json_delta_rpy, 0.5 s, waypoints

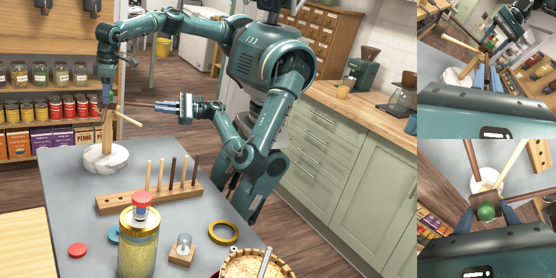R 581 13 1064, -1 0 -100, 18 98 0, 59. L 412 38 1045, 99 -15 0, -13 -86 50, 11. Base. Camera 637 1122 1518, -33 -82 -46, -94 29 16

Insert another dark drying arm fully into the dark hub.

{"right": {"position": {"x": -0.3, "y": 0.0, "z": 2.0}, "grip": 0.45}, "left": {"position": {"x": 8.7, "y": -2.0, "z": 0.8}, "rotation": {"roll": -0.1, "pitch": 0.3, "yaw": 0.6}, "grip": 0.00}, "base": {"forward": -0.1, "left": -0.1, "turn_left": 0.0}}
